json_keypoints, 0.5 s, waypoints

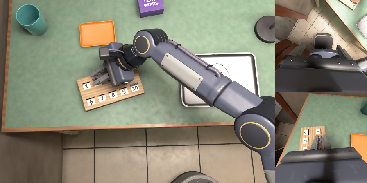R 733 -60 39, 25 67 -70, 94 -34 0, 15. L 434 103 352, 0 0 -100, 0 -100 0, 110. Camera 504 -31 843, 15 -12 -98, -61 -79 0
{"right": {"points": [703.6, -141.2, 122.3, 716.6, -54.4, 38.6, 749.8, -66.5, 38.6]}, "left": {"points": [434.1, 103.4, 472.4, 433.8, 38.5, 352.4, 433.8, 168.5, 352.5]}}

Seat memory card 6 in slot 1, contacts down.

{"right": {"points": [703.2, -141.5, 126.4, 723.5, -57.5, 42.6, 742.3, -64.4, 42.6]}, "left": {"points": [433.9, 103.3, 472.5, 433.8, 38.3, 352.4, 433.8, 168.3, 352.5]}}
